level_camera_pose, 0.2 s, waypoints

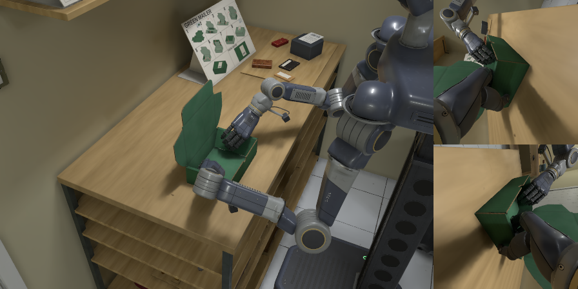R 59 909 1117, -52 82 24, -34 5 -94, 33, tips 16 25 124, 21 77 125, 4 70 125, -12 69 122, -28 71 109. L -37 916 912, -44 81 39, -57 8 -82, 3, tips 11 -42 121, 21 -61 124, 3 -59 126, -12 -59 121, -28 -60 109. Base. Camera 1762, 0 64 77, 100 0 0
R515727529448582524466505406033t500500500i500500500m500500500r500500500l500500500 L491729478456581539443508418003t500500500i500500500m500500500r500500500l500500500 B500500500

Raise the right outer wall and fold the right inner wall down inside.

R515727530447582522470506405027t500503500i500495500m500497500r500497500l500499500 L490732478457582538443508418000t507479490i500511496m501510496r501503499l501501500
